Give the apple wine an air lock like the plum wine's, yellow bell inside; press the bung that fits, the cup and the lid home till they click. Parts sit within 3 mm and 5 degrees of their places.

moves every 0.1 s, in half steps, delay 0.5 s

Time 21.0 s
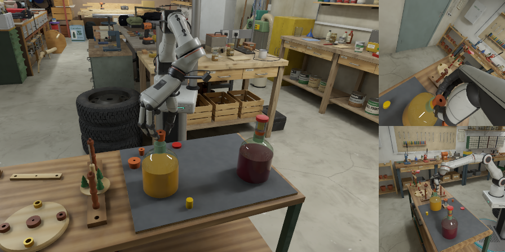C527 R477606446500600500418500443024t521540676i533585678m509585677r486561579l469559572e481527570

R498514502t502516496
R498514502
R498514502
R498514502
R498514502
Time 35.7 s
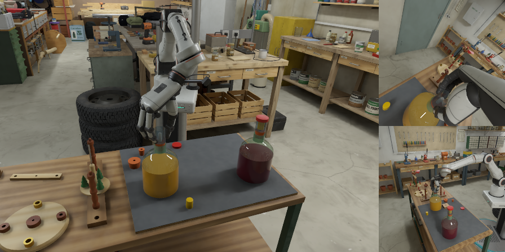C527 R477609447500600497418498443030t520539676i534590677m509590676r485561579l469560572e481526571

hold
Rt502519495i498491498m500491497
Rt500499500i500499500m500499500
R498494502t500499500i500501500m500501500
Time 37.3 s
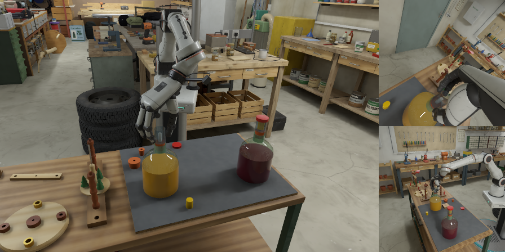C527 R477608447500600499418499443046t521533676i534599678m509600678r486557589l469556580e481526571

R519446468500488500500t501508499i500497500m500496499r500500499l501500501
R536468449500478500500t500501500i500501500m500499500r500500501l501500502
R550508437500470500500t500508499i500496500m500496499r500501498l501500499
R553544440500466500500t499497501i500500501m500501501r500500501l500500501
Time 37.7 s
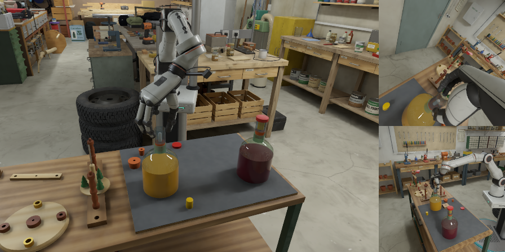C527 R477599447500600499418499443045t521533676i533599678m509600678r486557593l469556582e480526572

R549564451500464498500
R539570465498462498500t500495501l500500501
R534574472496462499500m500501500
R529574479495464497500
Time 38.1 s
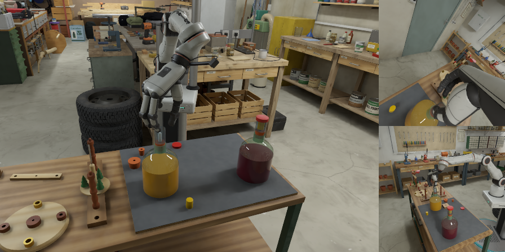C527 R484595437499600500427500432039t522537676i533599678m509597677r486557593l470556584e483533565

R528578483497464496500
R524580486498462498500
R524584488498462498500
R523590490497464496500
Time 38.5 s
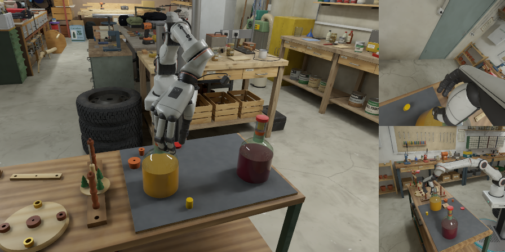C527 R493610428499600501449500414042t521535677i533598679m509598678r486557594l470556584e484540560

R521598492497466496500
R517596495499470496500
R514586498500476498500
R508556501498486498500
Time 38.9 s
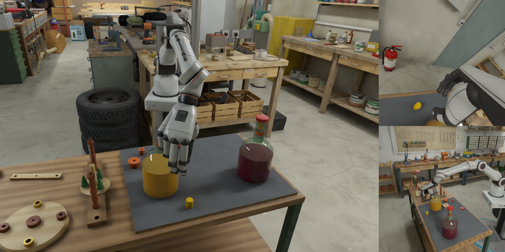C527 R500627424499600501475501403043t521534677i533598679m509598678r486557594l470556584e483543557

R503524504
hold
hold
hold
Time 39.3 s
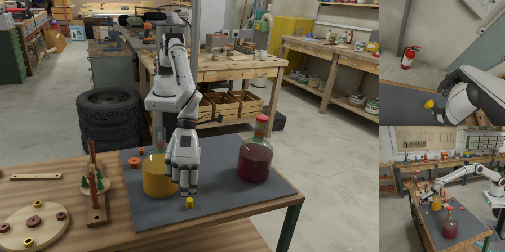C527 R504647422499600501497501400043t521534677i533598679m509598678r486557594l470556584e483551552

R496516501
R496534501
R496540501500500498500
R498530500
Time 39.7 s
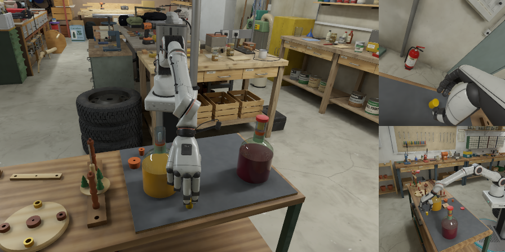C527 R504650422500600500499500400043t521534677i533598679m509598678r486557594l470556584e482552552

R498514502
hold
R498498502
hold
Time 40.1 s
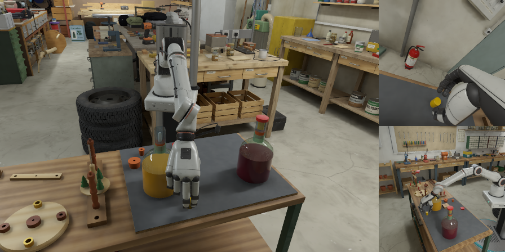C527 R504656422500600501499501400043t521534677i533598679m509598678r486557594l470556584e482555551

hold
hold
Rt500506500i500493500m500495500
hold
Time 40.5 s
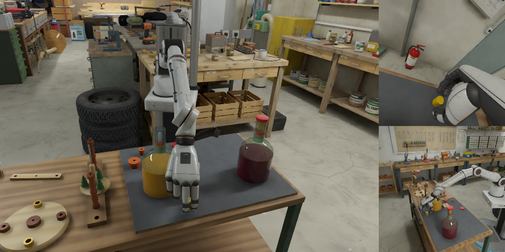C527 R504659422501600500499500400043t521534677i533598679m509598678r486557594l470556584e482556550

Ri500493499m500495500
Rt500504500i500493499m500495500
Rt500504500i500494500m500495500
Rt500504500m500495500
Rt500504500i500495500m500495500
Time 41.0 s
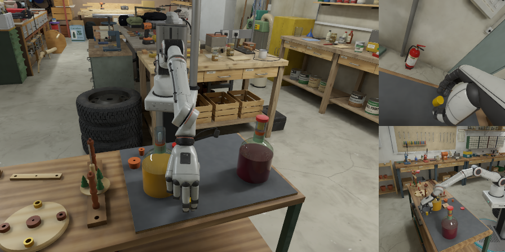C527 R504659422501600500499500400034t522539677i533593679m509595678r486557594l470556584e482556550

Rt500505500i500494500m500495500
Rt500501500i500497500m500495500
Ri500500499m500495500
Rm500498500
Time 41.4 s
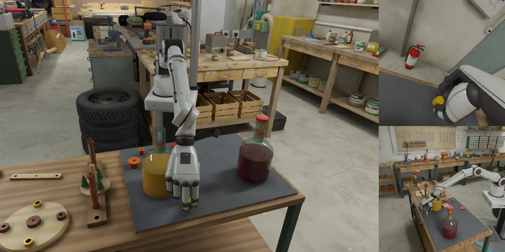C527 R504659422501600500499500400022t522544677i533586678m509588678r486557594l470556584e482556550

Rt500507498i500495499m500499499r500500499
Rt500511497i499493499m500498498r500500496l501500496
Rt500509498i499494499
R498486502t501509498r500500496l501501496
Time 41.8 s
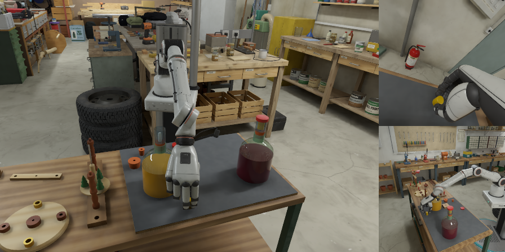C527 R504659422501600500499500400018t521544677i534583679m509583678r486557594l470556584e482556550

R498468502500502500500r500500496l501501496
R497440505498508500500r500500496
R495414507500516500500r500501496l500501497
R491394510500526500500i499494498m500497499r500501496l500501497
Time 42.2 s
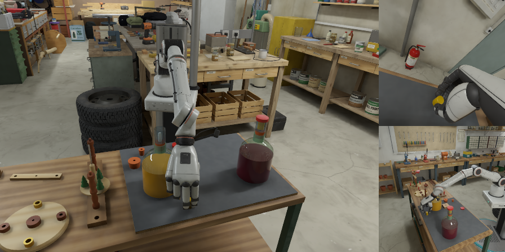C527 R504659422501600500499500400016t521546677i534582678m509583678r486557590l470556581e482556550

R488390512500532500500t502510498m500496499r500501496l500501497
R487390516502534502500t502511497i499493498m499496498r500501496l500501497
R483394517502536502500m499495498
R481400517502538502500i498493498r499502498l500501498
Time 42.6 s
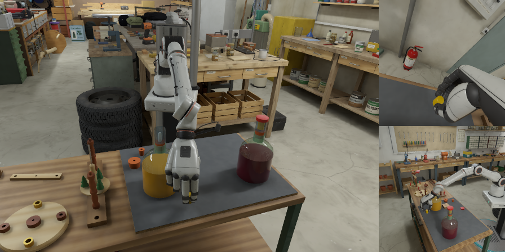C527 R504647422501600500493500400016t521546677i534582679m509583678r486557586l470557577e483550553

R479398522502538502500
R478402524502538502500
R472404527502538502500m500496498r500502499
R465410534502538502500
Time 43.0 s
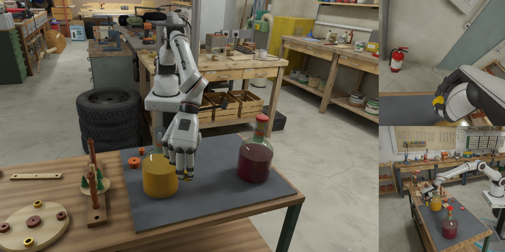C527 R501625425501600499468500405015t521546677i535582679m509583678r486558581l469559573e484542558

R456412542502536502500
R444424552502534502500
R431448562504532501500
R431480562504526501500
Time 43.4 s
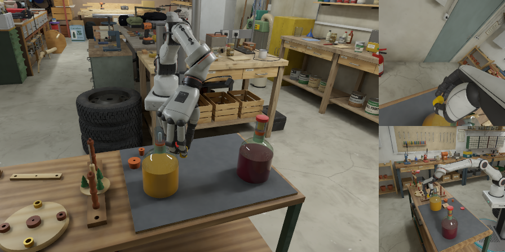C527 R496604429501600499443500418015t521546677i534582679m508583678r486560580l469559572e485538561

R442508550502520502500
R463520533502512502500
R483514517i498492497m500497499
hold
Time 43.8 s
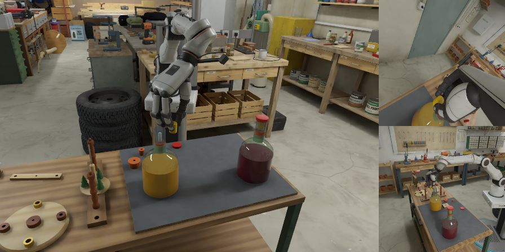C527 R485589439501600499424500435015t521546677i534582679m508583677r486561579l469559572e483531567

hold
hold
hold
hold
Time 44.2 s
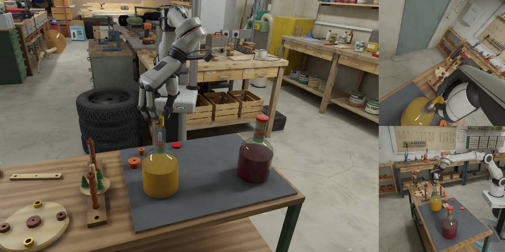C527 R477591446501600499418500443015t521546677i534582679m508583677r486561579l469559572e480525572

hold
hold
R496504503498500500500
R497508505
R499510504498500500500
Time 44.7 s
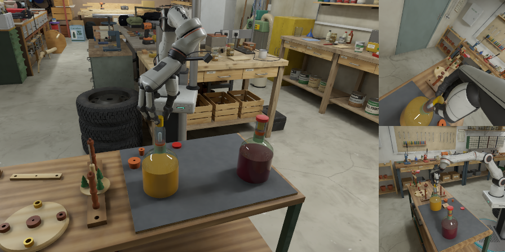C527 R477591447500600500418500443015t521546677i534582678m509583678r486561579l469559572e480526572

R498510502
R498516502
R498516502
R498514502
R498512502
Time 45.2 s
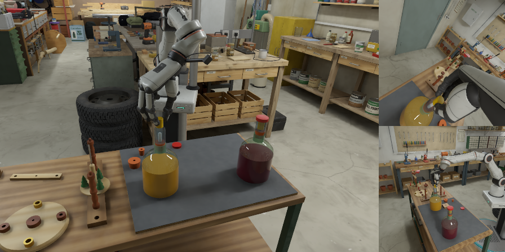C527 R477593447500600499418499443015t521546677i534582678m509583678r486561579l469559572e480525573

hold
Rt501508498i499494498m500498499
Rt501503500i500498500m500499500
Rt500499500i500501500m500501500
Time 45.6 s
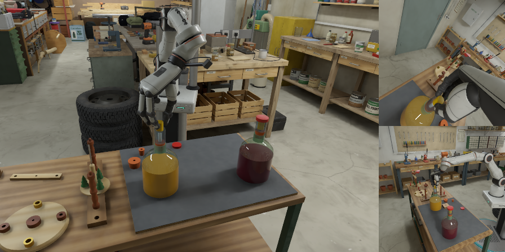C527 R477597447500600499418499443015t521546677i534582678m509583678r486561579l469559572e480525572

Rt500499500i500502500m500502500
Rt500499500i500503500m500503500
Rt500499499i500504500m500503500
Rt501495499i500509500m500506500r500499502l500499502
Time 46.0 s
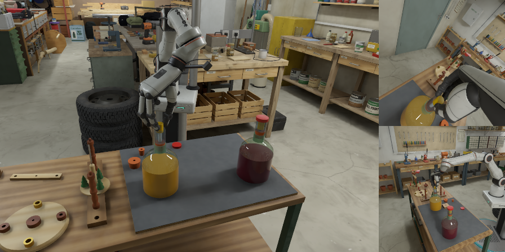C527 R477597447500600498418499443016t521545677i534582678m509583678r486561579l469559572e480525572

Rt501494499i500513500m500507500r500496505
Rt500496500i500509500m500506500r500497509l501497507
R498498502t500500501i500502500m500505500r500499506l501498505
Rm500501500r500500504l502497505
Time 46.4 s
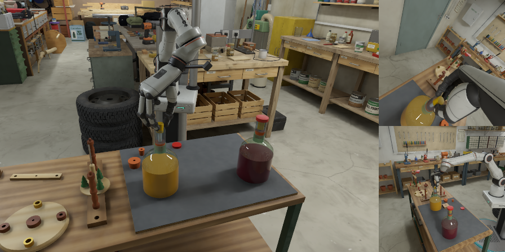C527 R477597447500600499418499443021t521543677i533583678m509586678r486561579l469559572e480525572

Rt500502500r500500503l501498504
hold
Rr500500503l500500503
Rr500500503
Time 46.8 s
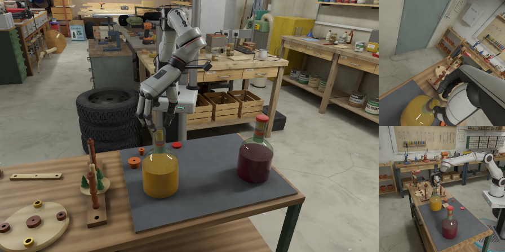C527 R477597447500600499418499443035t521538676i533595678m509593677r486558588l469556578e480525572

R499494504t500497500i500503500m500504500l500501502
R500478510t500491500i500509500m500509500r500500502
R502462522t500486500i500513500m500513500
R505464556t500489500
R511482587
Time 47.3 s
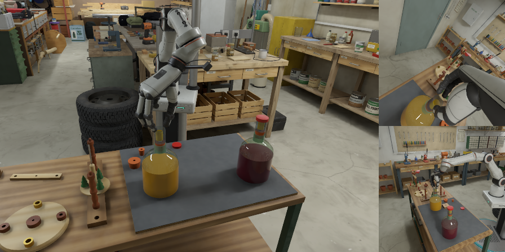C527 R477597447500600499418499443032t521540676i533593678m509593678r486557591l470554583e480525572

R513510603
R515536603
R514556597502500502500
R513564591
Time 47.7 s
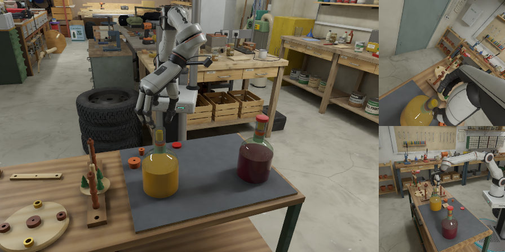C527 R477592450500600498418499443054t521529677i533604678m509604678r486557594l470555584e480521578

R511570587
R510574585
R512576581
R511580579
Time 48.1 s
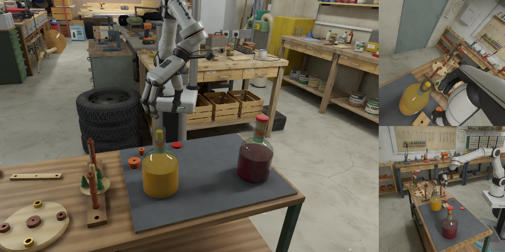C527 R480596471500600497418498443060t521526676i533607678m509607678r486557594l470555584e478510595

R510578573
R511582575
R510586573
R510586569502500500500
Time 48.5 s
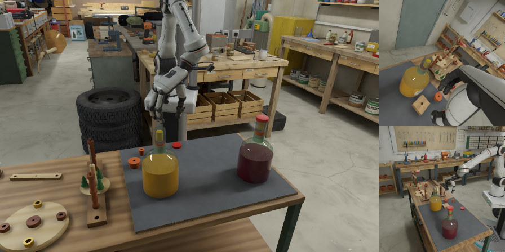C527 R484615492499600498418498443060t521526676i533607678m509607678r486557594l470555584e477507605

R509588567
R509584563
R505578556
R505562540
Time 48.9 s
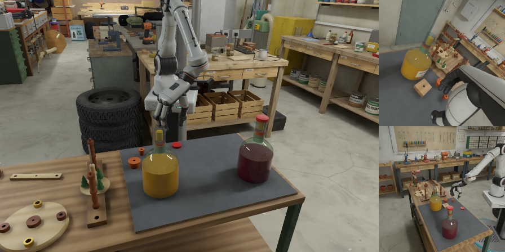C527 R486630506499600498418498443060t521526676i533607678m509607678r486557594l470555584e478506607

R502534522
hold
R498498502
hold
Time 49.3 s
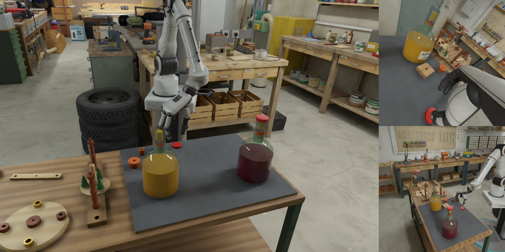C527 R488651521499600498418498443060t521526676i533607678m509607678r486557594l470555584e483508603

hold
hold
hold
R498500500
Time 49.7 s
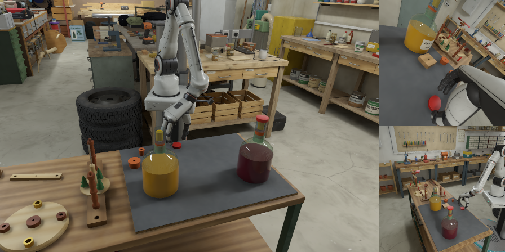C527 R489656524499600499418498443060t521526677i533607678m509607678r486557594l470555584e484509602

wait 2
R500498500
hold
R498508500
R498524500
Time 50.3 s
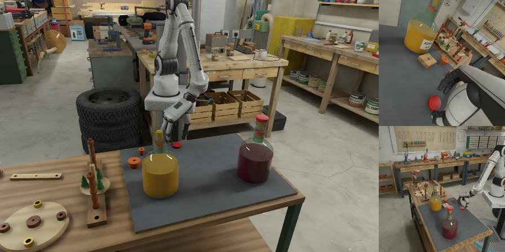C527 R489656524499600499418499443060t521526676i533607678m509607678r486557594l470555584e484509601

R498532498
R500530500
R500522500
R498510502500500500500
hold
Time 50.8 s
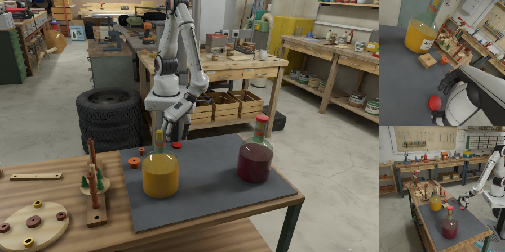C527 R489657523499600499418499443060t521526676i533607678m509607678r486557594l470555584e485510599

hold
R497514505499500504500
R497518505t501503500i500498500m500498500
Rt501505500i500496500m500496500
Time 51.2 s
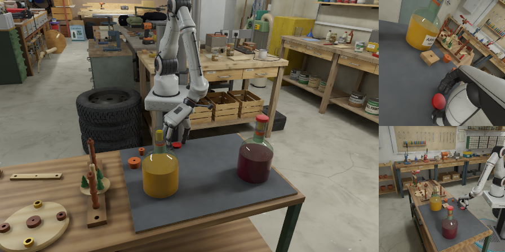C527 R489662523500600499418500443059t520526676i533607678m509607678r486557594l470555584e487511596

hold
Ri500495500m500496500
Rt501505501m500496501
R497518505501500506500m500496501
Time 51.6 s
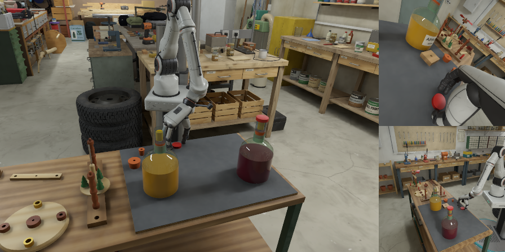C527 R489662523500600499418500443059t520526676i533607678m509607677r486557594l470555584e487511596

Rt501500500i500494500m500495500
Ri500495500m500494500
Ri500495500
Ri500495500m500494500
Rt501501501i500494500m500494500
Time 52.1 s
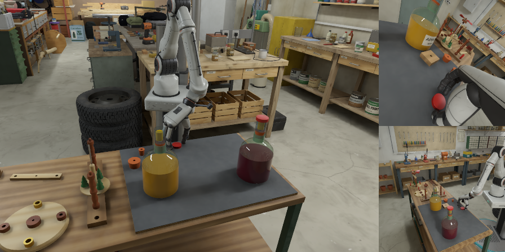C527 R489662523500600499418500443055t521527676i534603678m509603678r486557594l470555584e487511596

Ri500494500
Ri500494500
Ri500494500m500493499
Ri500494500
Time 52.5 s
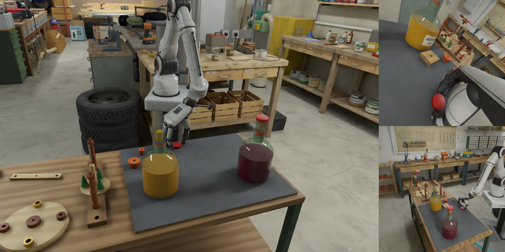C527 R489662523499600499418499443054t521525676i534598678m509601678r486557594l470555584e487511596

Ri500494500m500493499
Ri500493500m500495500
Ri500492499m500495500
Ri500496499m500495500
